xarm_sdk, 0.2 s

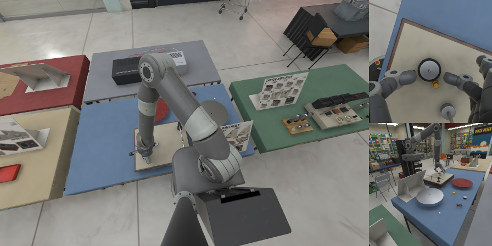R 254 396 112, -6 28 -96, 95 32 4, 47, tips 0 -37 159, 30 95 176, 0 34 160, -30 94 177. Base. Head -10 63. Camera 3 146 1027, 45 -8 -89, -17 -98 0
arm.set_servo_cartesian([253.6, 396.1, 111.8, 177.9, -16.7, 109.1])
arm.set_gripper_position(263)
arm.move_thumb(0.0, -36.9, 158.6)
arm.move_index(30.3, 95.1, 176.1)
arm.move_middle(0.0, 33.5, 160.3)
arm.move_ring(-30.3, 94.5, 176.8)
base.move(0.0, 0.0, 0.0)
head.move(-10.1, 63.0)

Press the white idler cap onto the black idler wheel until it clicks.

arm.set_servo_cartesian([254.2, 393.4, 127.2, 178.2, -16.7, 109.0])
arm.set_gripper_position(284)
arm.move_thumb(0.0, -37.3, 159.6)
arm.move_index(30.3, 111.9, 166.9)
arm.move_middle(0.0, 36.5, 162.3)
arm.move_ring(-30.3, 111.3, 167.6)
